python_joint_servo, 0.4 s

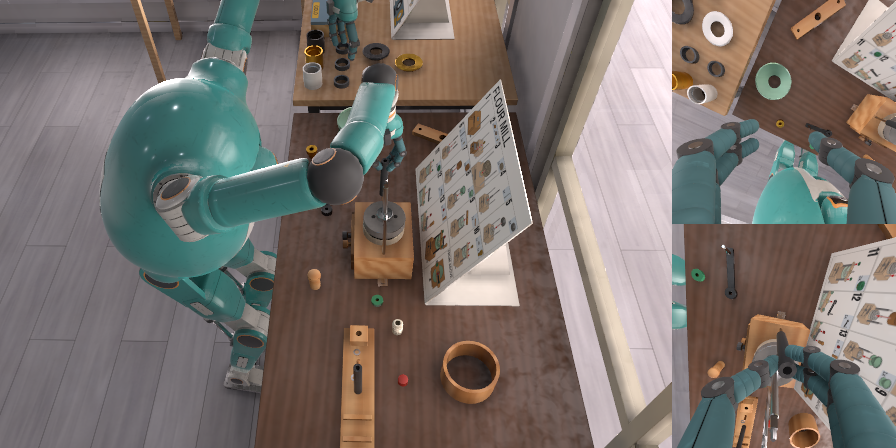R joints 134 43 -90 99 -67 81 -114, 441 10 243, 6 0 -100, 96 28 6, 4, tips 0 -12 144, 12 9 146, -12 10 146. L joints 7 122 43 114 -51 99 -18, 341 315 345, 1 -1 -100, 45 -89 1, 54, tips 0 36 145, 12 -35 146, -12 -35 147. Torso joints 428. Base. Camera 414 -934 1221, -6 62 -79, 100 5 -3
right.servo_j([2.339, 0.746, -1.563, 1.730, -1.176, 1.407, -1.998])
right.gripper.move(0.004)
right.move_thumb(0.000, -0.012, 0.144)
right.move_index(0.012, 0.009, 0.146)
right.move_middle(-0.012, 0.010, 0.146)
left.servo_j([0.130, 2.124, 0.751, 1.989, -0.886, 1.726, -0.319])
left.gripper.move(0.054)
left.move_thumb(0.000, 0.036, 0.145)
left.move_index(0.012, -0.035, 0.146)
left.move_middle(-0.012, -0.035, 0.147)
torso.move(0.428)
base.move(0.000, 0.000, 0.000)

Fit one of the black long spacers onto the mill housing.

right.servo_j([2.281, 0.725, -1.610, 1.763, -1.246, 1.329, -1.968])
right.gripper.move(0.000)
right.move_thumb(0.000, 0.012, 0.131)
right.move_index(0.012, -0.009, 0.136)
right.move_middle(-0.012, -0.010, 0.136)
left.servo_j([0.122, 2.127, 0.746, 1.989, -0.888, 1.718, -0.323])
left.move_thumb(0.000, 0.037, 0.146)
torso.move(0.430)
